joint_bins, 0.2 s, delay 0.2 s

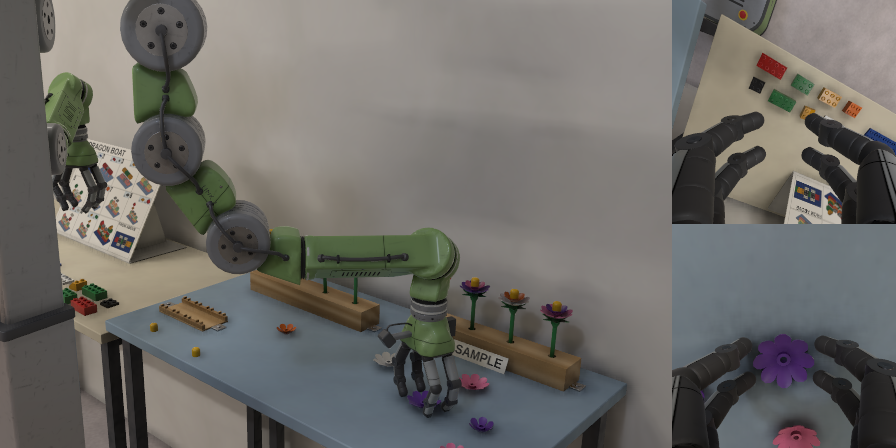R joints 45 -1 23 67 145 108 34, 363 -480 798, 0 0 -100, 40 92 0, 56, tips 18 -36 147, 18 36 147, -18 36 146, -18 -36 146. L joints 44 -34 78 65 126 140 15, 333 440 976, 0 0 -100, -38 93 0, 36, tips 18 26 147, 18 -26 147, -18 -25 147, -18 26 147. Torso joints 814. Base. Camera -650 -1084 1453, 75 59 -29, 62 -78 1

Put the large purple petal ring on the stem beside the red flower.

128 128 128 128 128 128 128 92 128 128 128 128 128 128 128 128 128 128 128 128 128 128 128 128 128 128 128 74 128 128 128 128 128 128 128 128 128 128 128 128 128 128 128 128
